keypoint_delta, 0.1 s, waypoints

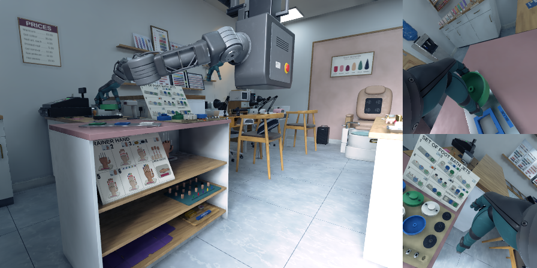R 96 -185 1611, 0 100 0, -76 0 65, 96, tips 15 -12 123, 21 106 124, 4 106 125, -13 107 122. L -486 13 1098, 1 100 -1, 100 -1 1, 85, tips 15 8 124, 24 -92 125, 6 -92 125, -10 -43 55. Base. Camera 916, 0 15 99, 100 0 0

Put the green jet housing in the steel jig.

R500500500 L458513472486499505516499495t500480503i499512500m500514499r500501500 B499500500
